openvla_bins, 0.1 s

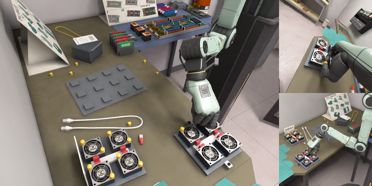R 220 103 701, -5 72 69, 31 67 -68, 1, tips 22 41 128, 24 68 131, 8 54 76, -14 52 68. Base. Camera 594, 5 -72 -69

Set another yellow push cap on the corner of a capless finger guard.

128 128 128 128 128 128 5 128 127 128 128 129 128 128 128 128 128 128 128 128 128 128
